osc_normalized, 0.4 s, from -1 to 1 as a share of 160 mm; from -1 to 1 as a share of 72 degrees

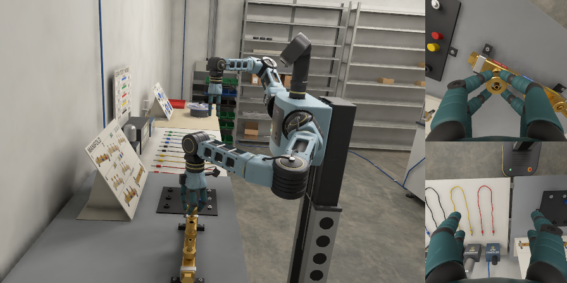R 363 -306 300, 0 0 -100, 0 100 0, 112, tips 19 -66 131, 19 66 131, -19 66 131, -19 -66 131. L 423 311 107, 0 0 -100, -48 88 0, 8, tips 19 12 129, 19 -13 130, -19 -15 130, -19 16 131. Base. Camera 396 1271 639, -2 -95 -30, -100 0 7

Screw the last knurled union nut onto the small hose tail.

[0.000, 0.000, 0.000, 0.000, 0.000, 0.000, -1.00, 0.000, 0.000, 0.000, 0.000, 0.000, 0.000, 0.000, 0.000, 0.000, 0.000, 0.000, 0.000, -0.001, 0.006, -0.097, 0.000, 0.000, 0.000, 1.00, 0.000, 0.000, 0.000, 0.000, 0.000, 0.000, 0.000, 0.000, 0.000, 0.000, 0.000, 0.000, 0.000, 0.000, 0.000]
